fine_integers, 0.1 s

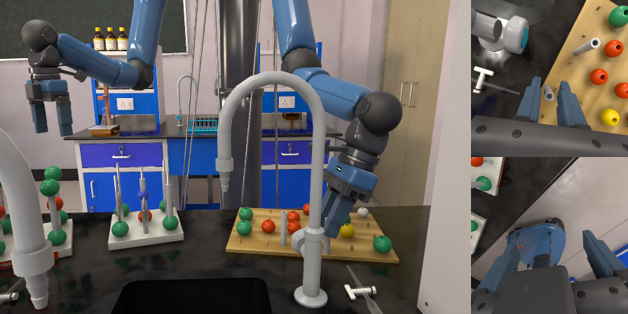R 488 -250 1002, 0 0 -100, -10 -99 0, 94. L 474 434 860, 20 -31 -93, -83 -55 0, 26. Base. Camera 1067 521 1135, -88 -40 -24, -41 91 -1
48754,-25025,100212,-31363,1600,22,9400,47372,43437,86006,25704,-13786,4965,2597,0,0,0

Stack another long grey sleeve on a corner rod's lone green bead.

48739,-25040,100212,-31360,1601,23,9400,47387,43438,85873,25738,-13818,4981,797,6,-15,-1
